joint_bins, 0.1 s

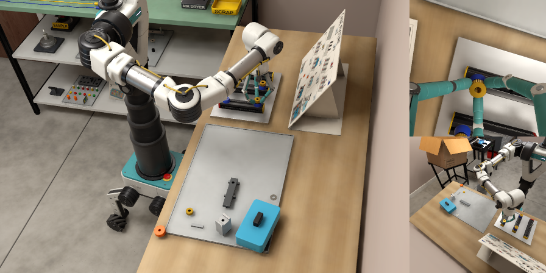R joints 81 17 -77 85 -102 99 71, 517 50 73, 0 0 -100, -100 9 0, 19, tips 0 -16 199, 14 8 199, -13 8 199. Torso joints 357. Base. Camera 1021 -1274 1375, -34 60 -72, 91 40 -9

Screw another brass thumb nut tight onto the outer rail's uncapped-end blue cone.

126 128 130 128 126 129 167 6 128 128 128 128 128 128 128 128 128 128 128 128 128
